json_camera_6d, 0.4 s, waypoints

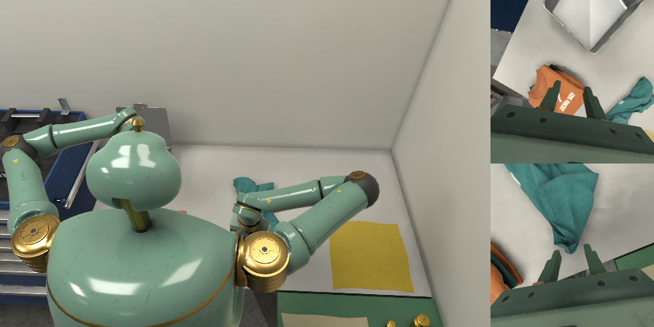R 18 241 1179, 4 61 79, 96 20 -20, 44. L -329 27 1220, 1 68 74, 91 -30 27, 43. Base. Camera 1131, -1 -68 -74
{"right": {"position": [0.018, 0.241, 1.179], "rotation": [0.284, -0.768, 0.575, 0.958, 0.204, -0.200], "gripper": 0.044}, "left": {"position": [-0.329, 0.027, 1.220], "rotation": [-0.404, -0.672, 0.621, 0.915, -0.304, 0.266], "gripper": 0.043}, "base": [0.000, 0.000, 0.000]}

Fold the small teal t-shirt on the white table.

{"right": {"position": [0.068, 0.101, 1.216], "rotation": [0.495, -0.573, 0.653, 0.868, 0.354, -0.348], "gripper": 0.044}, "left": {"position": [-0.329, 0.027, 1.220], "rotation": [-0.404, -0.672, 0.621, 0.915, -0.304, 0.266], "gripper": 0.043}, "base": [0.000, 0.000, 0.000]}
